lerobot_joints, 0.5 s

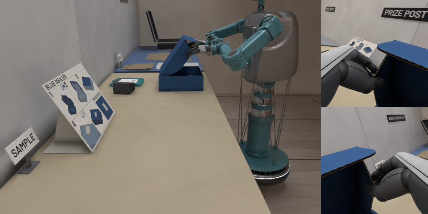R joints 76 34 -96 129 -17 -115 158, 524 -140 237, 89 26 -37, 38 -88 29, 0, tips 19 41 123, 22 61 126, 5 51 122. L joints 62 33 -82 128 -26 -110 146, 525 134 237, 88 -27 -38, -39 -87 -29, 0, tips 19 -41 124, 22 -59 126, 4 -51 123. Torso joints 296. Base. Camera 614 1848 503, 5 -94 -34, -100 -5 -2
{"right_j1.pos": 75.6, "right_j2.pos": 33.8, "right_j3.pos": -96.3, "right_j4.pos": 128.9, "right_j5.pos": -17.1, "right_j6.pos": -114.7, "right_j7.pos": 158.5, "right_grip.pos": 0, "right_thumb_x.pos": 19.0, "right_thumb_y.pos": 41.1, "right_thumb_z.pos": 123.1, "right_index_x.pos": 21.6, "right_index_y.pos": 60.8, "right_index_z.pos": 126.1, "right_middle_x.pos": 4.9, "right_middle_y.pos": 51.4, "right_middle_z.pos": 122.5, "left_j1.pos": 61.9, "left_j2.pos": 32.7, "left_j3.pos": -81.9, "left_j4.pos": 128.5, "left_j5.pos": -26.2, "left_j6.pos": -110.1, "left_j7.pos": 145.7, "left_grip.pos": 0, "left_thumb_x.pos": 18.8, "left_thumb_y.pos": -41.3, "left_thumb_z.pos": 123.7, "left_index_x.pos": 21.8, "left_index_y.pos": -58.6, "left_index_z.pos": 126.1, "left_middle_x.pos": 3.8, "left_middle_y.pos": -50.5, "left_middle_z.pos": 122.6, "t1.pos": 295.5, "forward.pos": 0.0, "left.pos": 0.0, "turn_left.pos": 0.0}

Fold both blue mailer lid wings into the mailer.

{"right_j1.pos": 70.9, "right_j2.pos": 33.8, "right_j3.pos": -96.0, "right_j4.pos": 128.4, "right_j5.pos": -24.8, "right_j6.pos": -113.3, "right_j7.pos": 157.6, "right_grip.pos": 0, "right_thumb_x.pos": 9.0, "right_thumb_y.pos": 55.1, "right_thumb_z.pos": 117.1, "right_index_x.pos": 20.4, "right_index_y.pos": 41.7, "right_index_z.pos": 118.8, "right_middle_x.pos": 4.0, "right_middle_y.pos": 51.4, "right_middle_z.pos": 122.3, "left_j1.pos": 57.2, "left_j2.pos": 32.5, "left_j3.pos": -81.6, "left_j4.pos": 127.9, "left_j5.pos": -33.6, "left_j6.pos": -107.2, "left_j7.pos": 145.3, "left_grip.pos": 0, "left_thumb_x.pos": 9.5, "left_thumb_y.pos": -57.3, "left_thumb_z.pos": 116.6, "left_index_x.pos": 20.3, "left_index_y.pos": -40.6, "left_index_z.pos": 119.1, "left_middle_x.pos": 4.1, "left_middle_y.pos": -48.6, "left_middle_z.pos": 121.7, "t1.pos": 295.1, "forward.pos": 0.1, "left.pos": 0.0, "turn_left.pos": 0.0}
